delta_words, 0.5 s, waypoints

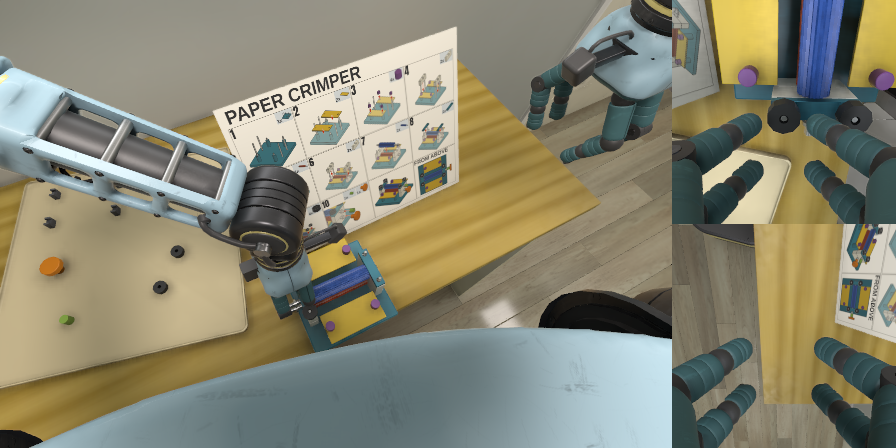R 274 297 275, 0 100 0, -45 0 89, 40, tips 19 -28 131, 19 28 131, -19 28 131, -19 -28 132. L -79 494 143, -7 100 -4, 45 0 -90, 28, tips 19 22 131, 19 -22 131, -19 -22 131, -19 23 131. Base. Head -13 63. Camera 602, 0 89 45, 100 0 0

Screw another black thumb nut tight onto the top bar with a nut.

R left 1 close 1i500500500m500500500r500500500 L left 1 down 9 near 1 tipaway 0 open 1t500500500i500500500m500500500r500500500 B500500500
